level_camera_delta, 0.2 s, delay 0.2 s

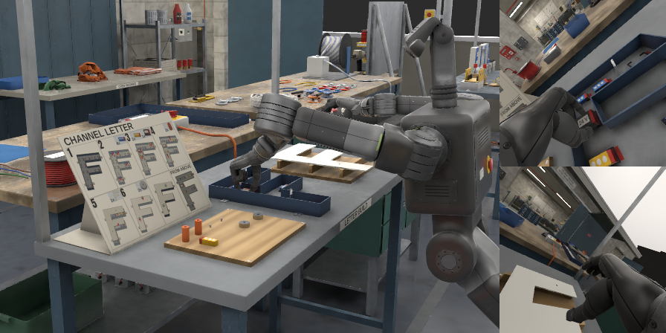R 289 407 2157, -42 77 48, -51 -64 58, 86, tips 15 -4 124, 21 98 125, 4 97 125, -12 98 122, -28 98 106. L -13 548 1804, -6 100 4, 86 7 -50, 14, tips 15 -26 124, 15 -66 125, 6 -44 63, -10 -42 56, -22 -41 51. Base. Camera 566, 0 25 97, 100 -1 0

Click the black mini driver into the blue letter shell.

R500500500500500500501t500500500i500500500m500500500r500500500l500500500 L502503501500500500486t499486497i502512497m500499499r500499499l501500500
